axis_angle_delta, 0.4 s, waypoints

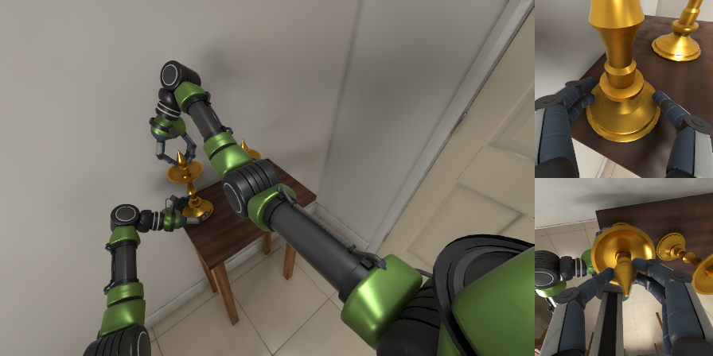R 725 25 1053, 0 -4 -100, 26 -96 4, 22, tips 0 -20 145, 12 19 146, -12 19 147. L 720 28 829, 59 -66 -46, -78 -62 -11, 80, tips 0 49 145, 12 -46 147, -12 -49 146. Base. Camera 113 -29 1478, 69 -26 -67, -36 -93 0

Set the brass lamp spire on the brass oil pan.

right position: 0.0 0.0 -0.4; gripper: 0.8; thumb: 0.0 1.3 -0.4; index: 0.0 -1.0 -0.3; middle: 0.0 -1.4 -0.5
left position: 0.0 0.0 -0.5; rotation: 0.76 0.62 0.20 0.5; gripper: 7.8; thumb: 0.0 -0.1 0.0; index: 0.0 0.0 0.0; middle: 0.0 0.1 0.0
base: 0.0 0.0 0.0
